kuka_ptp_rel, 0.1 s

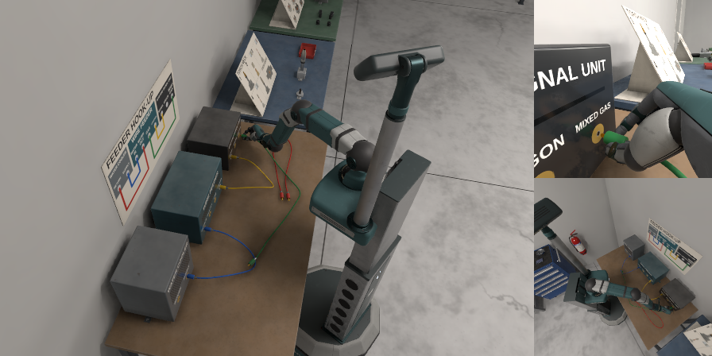R joints 15 90 69 -46 51, 761 -155 906, 70 29 -65, 56 -79 24, 4, tips 16 35 124, 15 62 126, 7 45 62. Torso joints 872. Base. Camera -339 1058 2438, 41 -52 -75, -76 -64 4

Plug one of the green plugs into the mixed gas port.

PTP_REL {A1 -0.09, A2 -0.01, A3 -0.22, A4 0.42, A5 0.20}
GRIP(0.0)
